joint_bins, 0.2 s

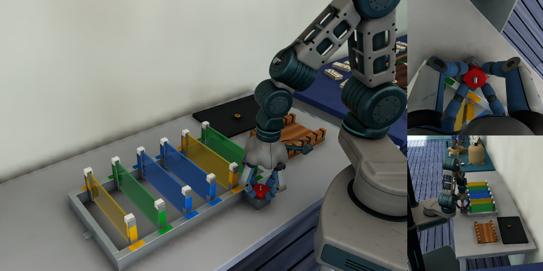R joints 58 -100 10 139 -1 30 -24, 338 35 56, -1 0 -100, 40 91 0, 42, tips 0 -30 157, 30 0 157, 0 31 157, -31 0 157. Torso joints 584. Base. Camera 101 764 692, 42 -73 -54, -86 -51 2

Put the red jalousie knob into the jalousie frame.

139 118 127 120 128 137 127 77 128 126 128 130 128 128 128 131 128 126 128 128 128 128 128 128
